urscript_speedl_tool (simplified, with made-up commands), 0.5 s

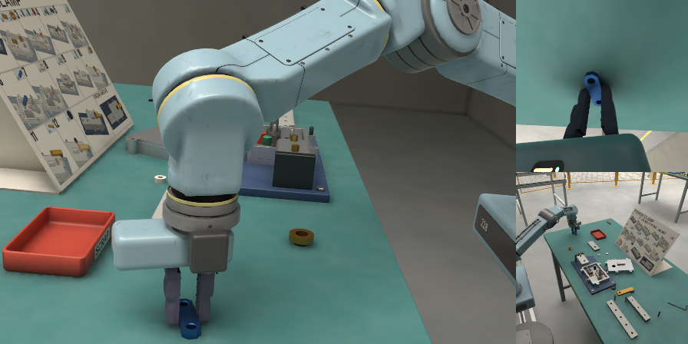R -35 302 491, 0 100 0, 96 0 29, 17. Base. Camera 317, 3 31 95, 100 -8 0

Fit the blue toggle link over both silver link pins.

speedl(in_tool([0.042, 0.021, -0.085, 0.00, 0.00, 0.22]), a=5)
rq_move(229)
set_base([0.000, 0.000, 0.000])
